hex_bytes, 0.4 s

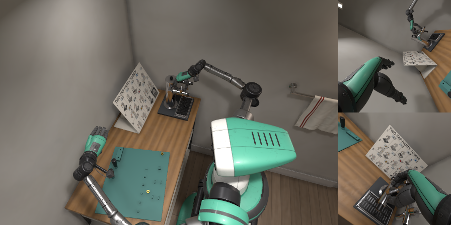R 95 1051 1096, -1 100 0, -99 -1 14, 33, tips 20 23 125, 24 71 125, 6 71 126, -10 41 66, -21 39 60. L -308 923 592, -25 76 60, -39 49 -78, 96, tips 15 12 123, 21 -106 124, 4 -106 125, -13 -107 122, -28 -104 102. Base. Camera 2084, 1 76 65, 100 -2 0

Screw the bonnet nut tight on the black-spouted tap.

7FF7F97FF800800800B787D2804812800800800800800800800800800800800800800800800800800800000800800800800800800800800800800800800800800800800800800
